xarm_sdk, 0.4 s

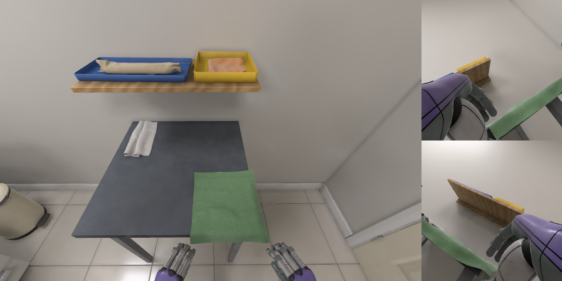R 256 -178 2, 75 36 -56, 50 24 83, 37, tips 15 21 125, 21 72 125, 4 73 125, -12 73 122. L 255 63 1, 75 -35 -56, -51 23 -83, 36, tips 15 -21 124, 21 -72 125, 4 -72 125, -12 -73 122. Base. Head 0 45. Camera 167 0 560, 71 0 -70, 0 -100 0
right.set_servo_cartesian([256.0, -177.9, 1.7, 123.9, -0.1, 115.5])
right.set_gripper_position(324)
right.move_thumb(14.9, 20.8, 124.6)
right.move_index(21.5, 72.0, 125.2)
right.move_middle(3.9, 72.7, 125.1)
right.move_ring(-12.5, 73.1, 121.9)
left.set_servo_cartesian([255.3, 62.6, 0.6, -124.0, 0.0, -114.7])
left.set_gripper_position(317)
left.move_thumb(15.0, -21.3, 124.1)
left.move_index(20.8, -72.1, 125.1)
left.move_middle(4.0, -72.1, 125.0)
left.move_ring(-12.5, -73.3, 122.0)
base.move(0.0, 0.0, 0.0)
head.move(0.0, 44.7)

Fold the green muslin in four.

right.set_servo_cartesian([273.9, -172.3, -1.3, 123.9, -0.1, 115.4])
right.set_gripper_position(404)
right.move_thumb(14.8, 16.5, 124.6)
right.move_index(21.5, 77.7, 125.2)
right.move_middle(3.9, 77.2, 125.1)
right.move_ring(-12.5, 77.6, 121.9)
left.set_servo_cartesian([273.2, 56.3, -5.3, -124.0, 0.0, -114.7])
left.set_gripper_position(402)
left.move_thumb(14.9, -16.7, 124.1)
left.move_index(20.9, -77.1, 125.1)
left.move_middle(4.0, -77.8, 125.0)
left.move_ring(-12.5, -77.7, 122.0)
base.move(0.1, 0.0, 0.0)
